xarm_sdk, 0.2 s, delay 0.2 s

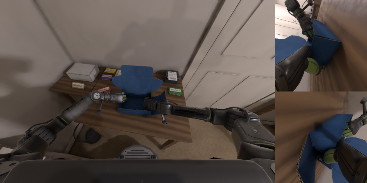R 470 -98 789, 75 -20 -64, 1 96 -28, 0, tips 15 40 124, 20 54 125, 4 50 125, -12 48 121, -27 49 109. L 499 126 787, 54 -19 -82, 16 98 -12, 14, tips 15 -30 124, 21 -58 126, 4 -59 125, -13 -59 122, -28 -60 110. Base. Head 0 52. Camera 95 -1 1412, 61 0 -79, 0 -100 0
right.set_servo_cartesian([469.7, -98.3, 788.7, -156.0, 45.7, -162.9])
right.set_gripper_position(0)
right.move_thumb(14.9, 39.5, 124.3)
right.move_index(19.8, 54.2, 125.0)
right.move_middle(4.3, 50.4, 124.9)
right.move_ring(-11.9, 48.1, 120.9)
right.move_little(-27.1, 48.9, 109.3)
left.set_servo_cartesian([499.4, 125.8, 787.5, -171.5, 34.0, 175.4])
left.set_gripper_position(120)
left.move_thumb(15.0, -29.7, 124.5)
left.move_index(21.1, -57.9, 125.9)
left.move_middle(4.3, -58.6, 125.3)
left.move_ring(-12.6, -58.7, 121.9)
left.move_little(-28.0, -59.9, 109.9)
base.move(0.0, 0.0, 0.0)
head.move(-0.1, 52.1)

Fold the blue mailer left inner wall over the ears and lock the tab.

right.set_servo_cartesian([470.3, -97.9, 788.0, -155.8, 45.7, -162.6])
right.move_thumb(11.3, 56.4, 117.5)
right.move_index(20.2, 41.6, 119.7)
right.move_middle(4.5, 47.8, 123.6)
right.move_ring(-11.9, 48.0, 120.9)
right.move_little(-27.0, 48.9, 109.3)
left.set_servo_cartesian([497.6, 127.8, 777.5, -172.8, 36.0, 174.7])
left.set_gripper_position(0)
left.move_thumb(18.6, -61.2, 111.3)
left.move_index(20.1, -42.9, 118.7)
left.move_middle(4.2, -52.1, 121.2)
left.move_ring(-11.8, -54.4, 119.6)
left.move_little(-27.7, -58.7, 108.5)
base.move(0.0, 0.1, 0.0)
